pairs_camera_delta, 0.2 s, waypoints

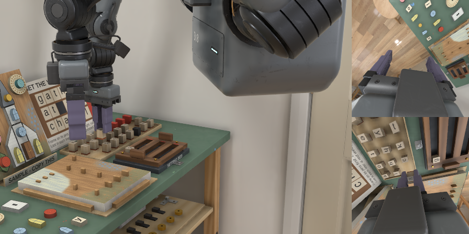R -203 28 1538, 0 95 30, 85 16 -50, 19. L -180 12 1008, 0 95 31, -19 -30 94, 94. Base. Camera 587, 0 -95 -31

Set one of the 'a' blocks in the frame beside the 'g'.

R: position x=+38 y=-3 z=-1 rotation rx=+0.0 ry=-1.4 rz=-0.5 grip=-19 | L: position x=+0 y=+0 z=+0 | base forward=+0 left=+0 turn_left=+0.0
